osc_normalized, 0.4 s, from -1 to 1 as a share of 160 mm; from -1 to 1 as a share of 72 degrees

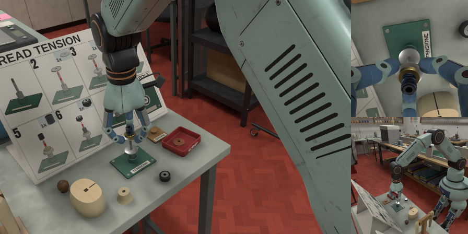R 567 19 89, 1 0 -100, -90 44 -1, 26, tips 0 -21 146, 19 10 146, -18 10 146. Base. Camera 35 195 527, 71 -40 -58, -50 -87 -1

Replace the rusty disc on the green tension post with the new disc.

[0.001, 0.000, -0.021, 0.000, 0.000, 0.000, 0.83, 0.000, 0.000, 0.000, 0.000, 0.000, 0.000, 0.000, 0.000, 0.000, 0.000, 0.000, 0.000]
